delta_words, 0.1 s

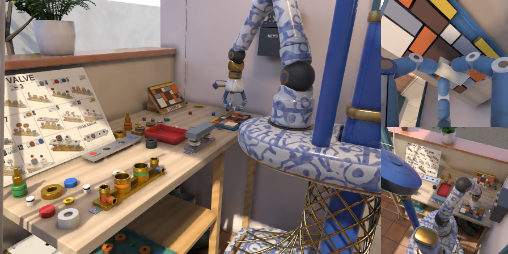R 205 355 1296, 0 100 1, 36 -1 93, 23, tips 0 -19 131, 18 9 133, -18 9 133. Base. Camera 1193, 1 32 95, 100 -3 0

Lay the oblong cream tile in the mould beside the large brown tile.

R right 28 down 16 near 30 cw 10 close 15t500502499i494498497m506498497 B500500500
